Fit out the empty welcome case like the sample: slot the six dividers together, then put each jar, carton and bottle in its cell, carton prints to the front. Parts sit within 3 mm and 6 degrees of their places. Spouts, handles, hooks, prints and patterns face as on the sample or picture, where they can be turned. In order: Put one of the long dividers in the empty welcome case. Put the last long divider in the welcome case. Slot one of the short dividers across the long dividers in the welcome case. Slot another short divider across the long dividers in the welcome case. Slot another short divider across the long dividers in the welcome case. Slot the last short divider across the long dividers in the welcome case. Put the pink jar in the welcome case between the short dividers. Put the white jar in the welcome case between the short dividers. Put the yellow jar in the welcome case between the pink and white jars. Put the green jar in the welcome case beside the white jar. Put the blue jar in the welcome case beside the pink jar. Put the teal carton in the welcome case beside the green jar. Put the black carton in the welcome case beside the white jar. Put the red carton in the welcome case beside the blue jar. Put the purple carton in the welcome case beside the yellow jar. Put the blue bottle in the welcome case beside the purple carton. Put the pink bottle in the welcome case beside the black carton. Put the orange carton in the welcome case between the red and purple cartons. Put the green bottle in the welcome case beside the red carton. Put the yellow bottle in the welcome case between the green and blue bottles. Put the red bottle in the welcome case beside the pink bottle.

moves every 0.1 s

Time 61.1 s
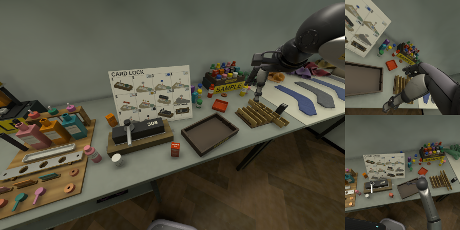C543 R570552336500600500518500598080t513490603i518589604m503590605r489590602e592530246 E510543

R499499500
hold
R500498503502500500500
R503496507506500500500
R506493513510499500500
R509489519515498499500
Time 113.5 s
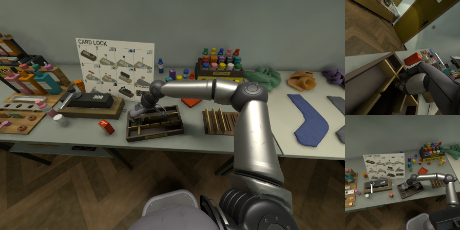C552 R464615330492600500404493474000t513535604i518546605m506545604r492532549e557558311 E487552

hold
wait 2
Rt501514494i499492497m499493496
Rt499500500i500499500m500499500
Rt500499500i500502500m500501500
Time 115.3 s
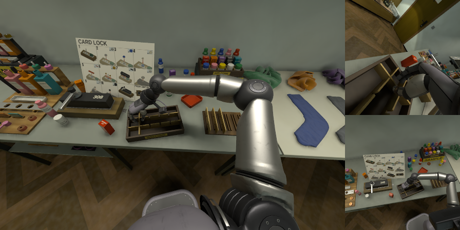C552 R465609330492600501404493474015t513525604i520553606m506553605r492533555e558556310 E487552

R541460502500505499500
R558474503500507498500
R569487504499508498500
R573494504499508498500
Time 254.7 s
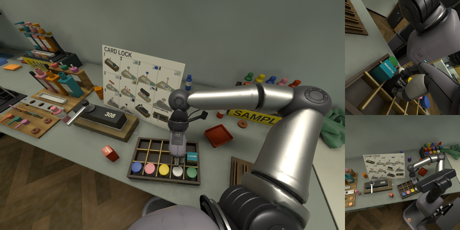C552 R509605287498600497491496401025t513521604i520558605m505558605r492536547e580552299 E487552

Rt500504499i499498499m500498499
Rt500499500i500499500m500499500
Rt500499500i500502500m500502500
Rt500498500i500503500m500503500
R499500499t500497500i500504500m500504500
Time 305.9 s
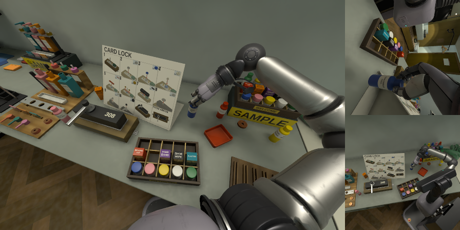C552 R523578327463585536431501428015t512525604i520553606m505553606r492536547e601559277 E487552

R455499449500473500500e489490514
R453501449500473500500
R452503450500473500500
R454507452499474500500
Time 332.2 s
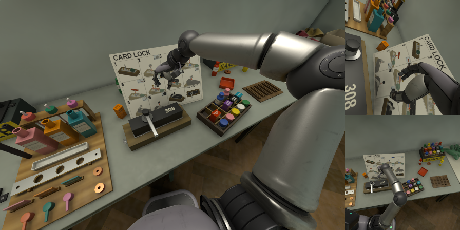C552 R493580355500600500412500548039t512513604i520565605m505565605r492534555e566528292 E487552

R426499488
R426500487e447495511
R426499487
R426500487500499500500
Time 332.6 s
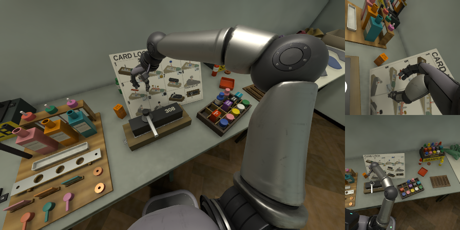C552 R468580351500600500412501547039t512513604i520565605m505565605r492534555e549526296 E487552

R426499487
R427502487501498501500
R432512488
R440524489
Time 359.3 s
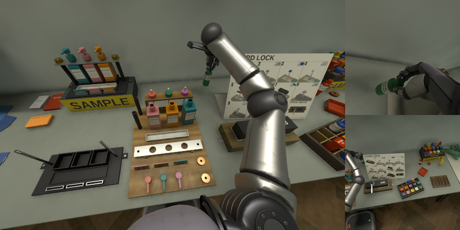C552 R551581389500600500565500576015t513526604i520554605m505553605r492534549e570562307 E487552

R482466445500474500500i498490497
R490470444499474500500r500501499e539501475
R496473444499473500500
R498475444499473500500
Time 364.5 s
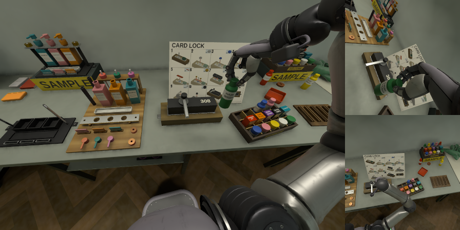C552 R548550321500600500456500590014t512526604i520553605m504553605r492536547e602561277 E487552

B483438507
B482435507
B481433507
B481431508
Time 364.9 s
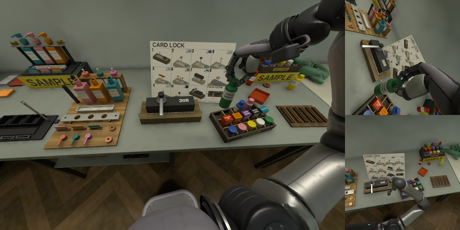C552 R547550321500600500456500590014t512526604i520553605m504553605r492536547e602561276 E487552

B481430508
B481430507
B481431507
B481432508
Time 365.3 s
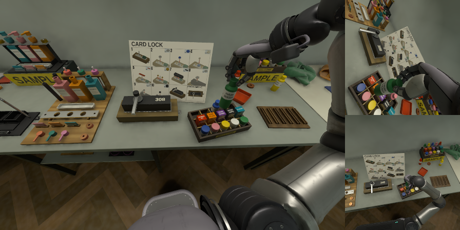C552 R547550321500600500456500590014t512526604i520553605m504553605r492536547e602561277 E487552

B482435507
B482438507
B484442506
B485446506
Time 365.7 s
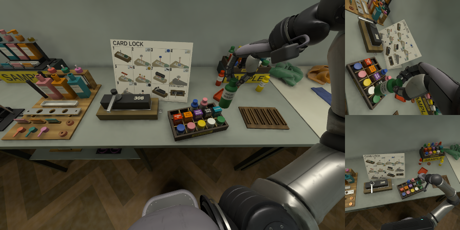C552 R547550321500600500456500590014t512526604i520553605m504553605r492536547e602561277 E487552

B487451505
B488457505
B490464504
B491471503
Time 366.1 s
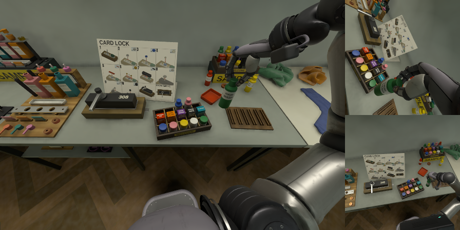C552 R547550321500600500456500590014t512526604i520553605m504553605r492536547e601561277 E487552

B493478502
B496485502
B498492501
B501494501
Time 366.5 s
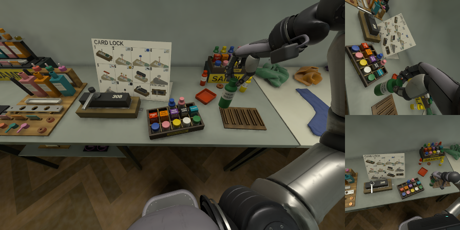C552 R547550321500600500456500590014t512526604i520553605m504553605r492536547e601561277 E487552

B504487501
B509474502
Rt501517494i498489496m501492496 B513461503
B516450505
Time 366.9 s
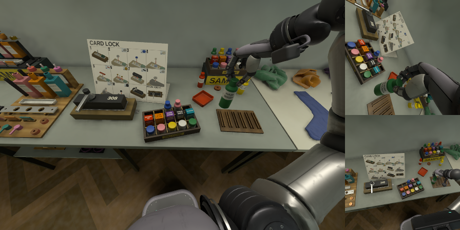C552 R548549321501600500456500590014t512526604i520553605m504553605r492536547e603561277 E487552

B518443506
B519440506
B519441505
B518444505
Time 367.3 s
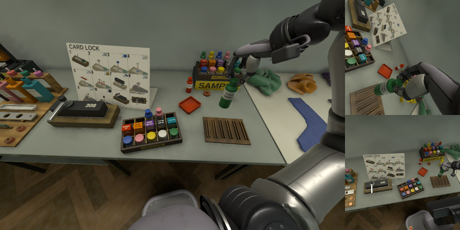C552 R547550321500600500456500590015t512525604i520553605m505553604r492536547e605561278 E487552

B516450505
B513459504
B510471503
B506484501
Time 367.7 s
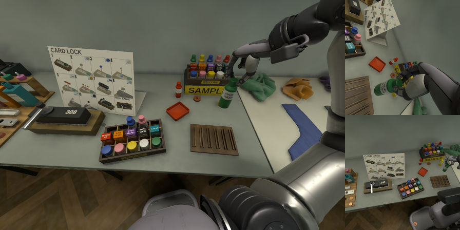C552 R547550321500600500456500590015t512525604i520553605m505553604r492536547e601561276 E487552

hold
hold
hold
hold
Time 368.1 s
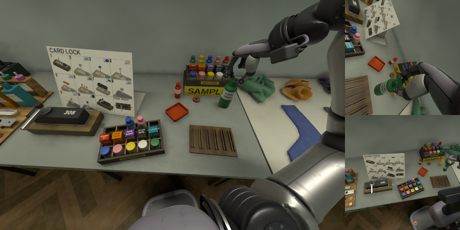C552 R547549321501600500456500590015t512525604i520553605m505553604r492536547e602561277 E487552

hold
hold
hold
R488501499500498500500
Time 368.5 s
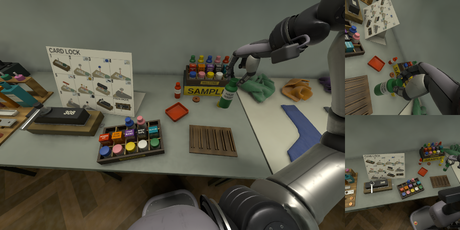C552 R547550321500600500456500590015t512525604i520553605m505553604r492536547e602561277 E487552

R476503499500497500500
R457505498500494500500e490488513
R443507498500492500500e484486521
R434508497500490500500
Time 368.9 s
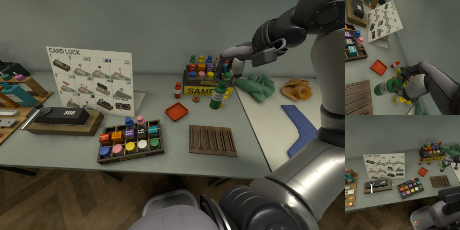C552 R537551321500600500451500587015t512525604i520553605m505553604r492536547e599558280 E487552

R430509497500490500500t502517495
R428509496500490500500
R427509496500490500500e464484534
R427509496500489501500e459485534
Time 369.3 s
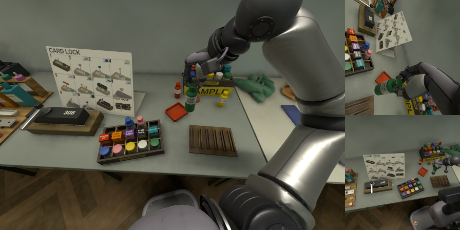C552 R515554320501600500442501581015t512525604i520553605m505553604r492536547e590552290 E487552

R427510496500489501500e456487533
R428510497500489501500t503518494m500492497e453487530
R428510496500489500500e450487527
R427510496501489500500e447489525
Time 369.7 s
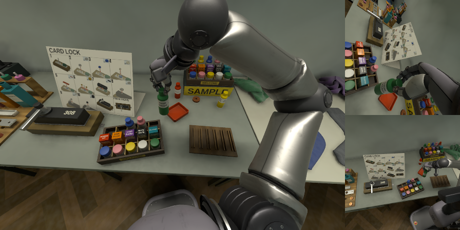C552 R493557319501600500433501574015t513525604i520553605m505553604r492536547e575548300 E487552

R427510496501490500500e445491522
R427510496500490501500e443493519
R428510496500490501500e442494515
R428509496500489501500e441495511
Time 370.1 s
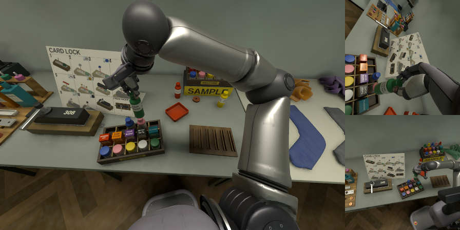C552 R471560318500600500425501566015t513525604i520553605m505552605r492536547e558545307 E487552

R428510496501489500500e439497508
R428512496501489500500e439501505
R430518496501490500500e441505502
R438530497500491501500
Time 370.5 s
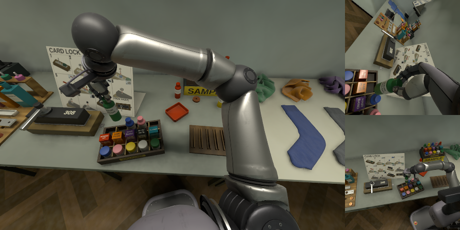C552 R448564317501600500418501557015t513525604i520553605m505552605r492536547e539545309 E487552

R449541497500493501500
R466549498500495501500
R480550498e488524507
R491540499e496521507
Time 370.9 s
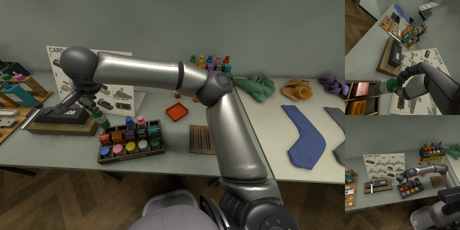C552 R435578317500600500414500551015t513525604i520553605m505552605r492536547e529550310 E487552

R496528499e500515505
R499516499
hold
hold
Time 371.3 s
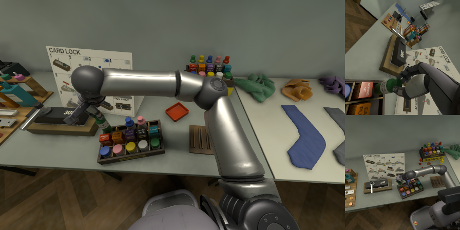C552 R434585317500600500414500551015t513525604i520553605m505552605r492536547e529554311 E487552

hold
R500499499
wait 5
R500499499
hold
hold
R500506498502504500500
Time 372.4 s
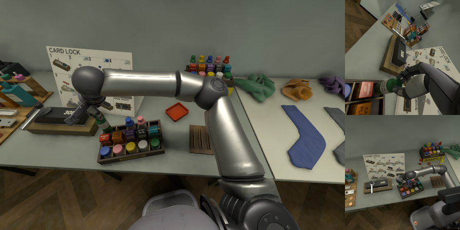C552 R434585317500600500414500551015t513525604i520553605m505552605r492536547e529554311 E487552

R500514498504507500500
R500523498504507500500
R500527498
R500524499
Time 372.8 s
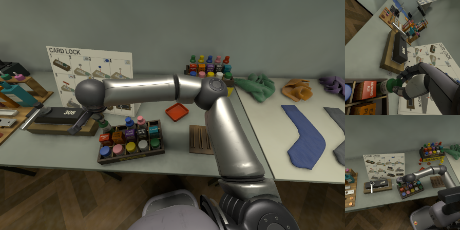C552 R434592317500600504417498556015t513525604i520553605m505552605r492536547e529554311 E487552

R500517499e500508502
R500510499e500507502
hold
R500503499
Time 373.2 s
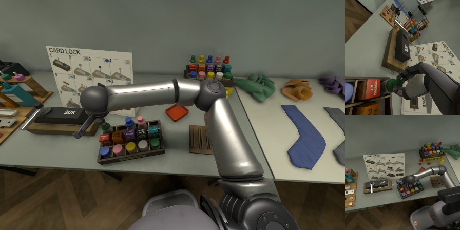C552 R434596316500600504418498557015t513525604i520553605m505552605r492536547e529556312 E487552

Rt503519494i498490497
hold
hold
hold
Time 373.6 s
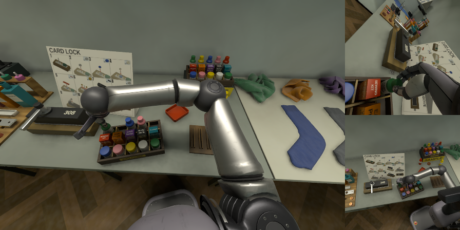C552 R434596316500600504418498557015t514525604i520553605m506553605r492536547e529557312 E487552

Rt501509497i499494498m500496498
Rt499500500i500499500m500499500
Rt500498500i500501500m500502500
Rt500498500i500503500m500503500
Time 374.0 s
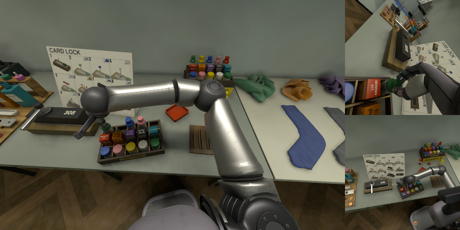C552 R434596316500600504418498557019t513523605i520555605m505554605r492536547e529557312 E487552

Rt500497500i500504500m500504500
Rt500493500i500508500m500508500r500499502
R500500499i500506500r500498505
Rr500498506
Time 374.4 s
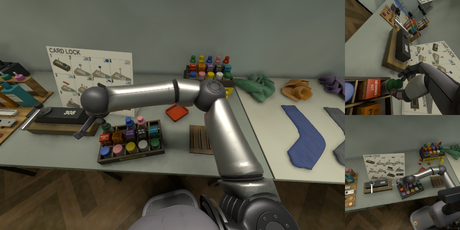C552 R434596316500600504418498557032t513517605i520562605m506562605r492535550e529557312 E487552

Rr500499505
Rr500499503
R500495500r500500502
R501486500
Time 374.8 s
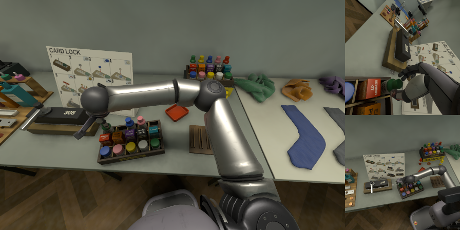C552 R434596316500600504418498557034t513516605i520562605m506562605r492534555e529557312 E487552

R510479503500499500500r500500501
R526477508500498500500e527495502
R544480515500497500500e544498503
R557484520499496500500e557504503
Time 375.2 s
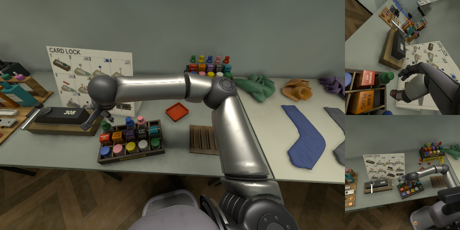C552 R443589320500600504417498555034t513516605i520562605m506562605r492534555e535555312 E487552

R565488522499495500500e563508500
R568492523499495500500e565512496
R569495523500495499500
R569497523500495499500
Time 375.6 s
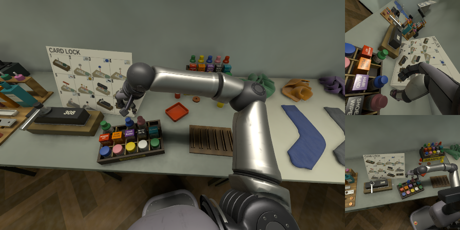C552 R464587327500600503414498550034t513516605i520562605m506562605r492534555e556558312 E487552

R569497523500494499500e561514482
R569497523499494500500e557516479
R569497524499495500500e553515476
R569497524499495499500e548513474
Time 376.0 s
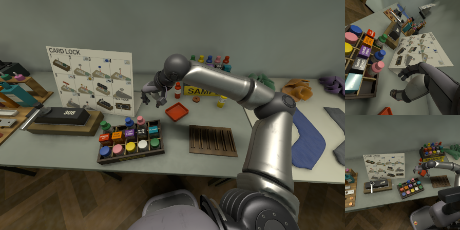C552 R486586335499600502411498545034t513516605i520562605m506562605r492534555e574562305 E487552

R568498524499495499500e543512473
R568497523499495499500e538511473
R568497524500495499500e533510474
R569497523500494499500
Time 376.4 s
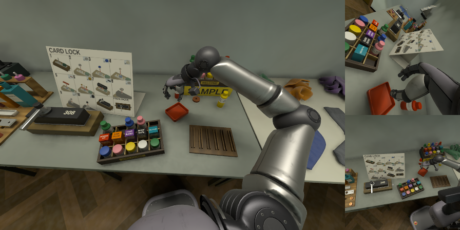C552 R507586342500600502409499540034t513516605i520562605m506562605r492534555e587566297 E487552

R569497524500494500500
R569497524499495500500
R569497524499495500500
R569497524499495499500
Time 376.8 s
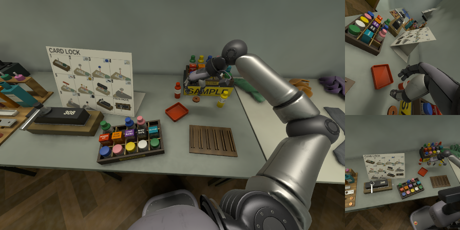C552 R529585350499600501406499535034t513516605i520562605m506562605r492534555e594567290 E487552

R568498523500495499500e507503492
R568498523500494499500e503503497
R568500523500494500500e500503500
R569501524500495500500
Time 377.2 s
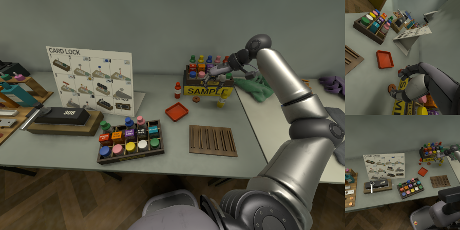C552 R551585358500600500404499529034t513516605i520562605m506562605r492534555e595568288 E487552

R565505523500495500500
R559508520500496499500
R545512515500496499500
R528514509
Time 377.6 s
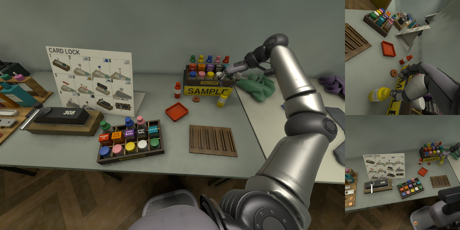C552 R568587364499600500403499525034t513516605i520562605m506562605r492534555e593567291 E487552

R513511504500499499500
R504507501
hold
hold
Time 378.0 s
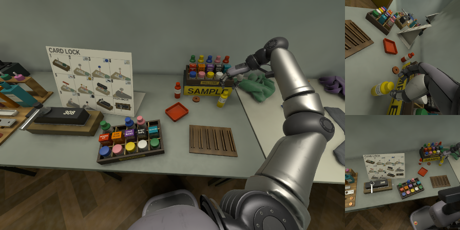C552 R571590365500600500403500524034t513516605i520562605m506562605r492534555e592568292 E487552

hold
hold
R500507499
R500515499
R500522499
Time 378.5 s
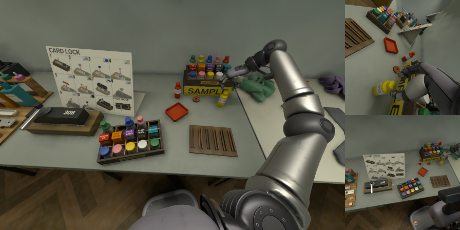C552 R571593365500600500403500525034t513516605i520562605m506562605r492534555e593568291 E487552

R500522499
R499519499
R500515499
R499510499
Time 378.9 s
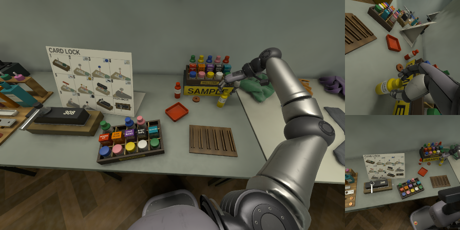C552 R571599365500600500403500525034t513516605i520562605m506562605r492534555e594570290 E487552

R499505499
hold
hold
hold
Rt500505500i500496500m500497500
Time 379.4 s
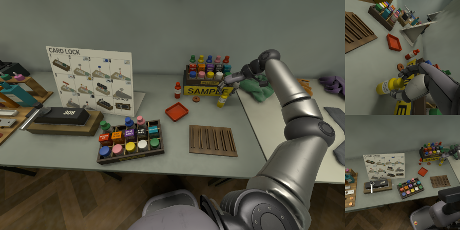C552 R571600365500600500403500524034t513516605i520562605m506562605r492534555e594571290 E487552

Ri500495500m500496500
Rt500505500i500495500m500496500
Rt499505500i500495500m500496500
Rt499505500i500495500m500496500
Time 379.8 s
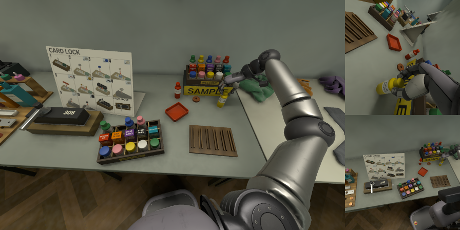C552 R571600365500600500403500524021t513522605i520556605m505557605r492534555e594571290 E487552

Rt500505500i500495500m500496500
Rt500505500m500496500
Rt500500499i499500500m500498501
Rt501508498i499496499m500498499
